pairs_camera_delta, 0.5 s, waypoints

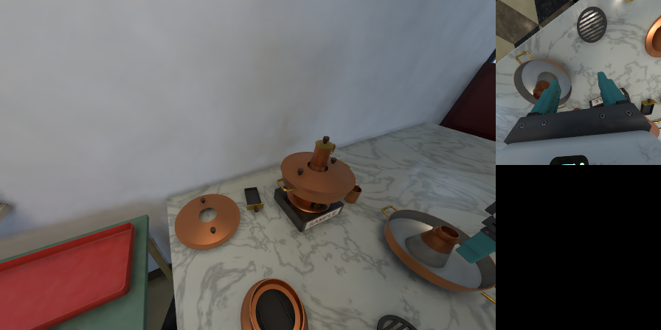R 494 180 343, 0 81 59, -99 7 -9, 71. Base. Camera 667, 0 -80 -59

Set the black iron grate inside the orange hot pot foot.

position x=-34 y=+120 z=+30 rotation rx=+0.4 ry=+28.6 rz=+21.2 grip=-33
